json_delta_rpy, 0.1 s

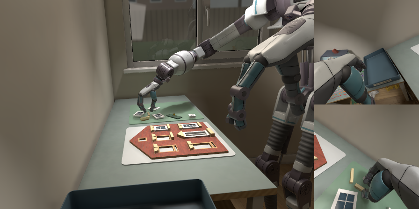R 670 -426 53, 1 0 -100, 98 -18 1, 19, tips 22 38 154, 30 77 155, 6 78 155. L 674 483 293, 1 0 -100, -100 0 -1, 119, tips 21 13 152, 30 -130 154, 6 -130 154. Base. Camera 977 781 418, -28 -92 -26, -95 30 -5

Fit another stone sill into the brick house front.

{"right": {"position": {"x": -0.4, "y": 0.1, "z": -3.5}, "rotation": {"roll": -0.2, "pitch": 0.1, "yaw": 0.0}}}
